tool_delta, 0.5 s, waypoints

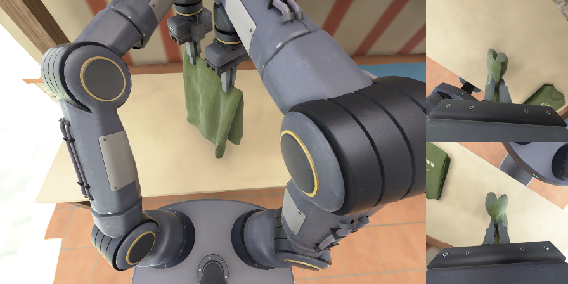R 42 321 376, 3 100 2, -79 3 -62, 7. L -56 322 499, 3 100 2, 79 -4 61, 8. Base. Camera 732, 0 86 52, 100 0 0

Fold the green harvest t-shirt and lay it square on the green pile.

R494479500505497461497 L497470497495503462499 B500500500
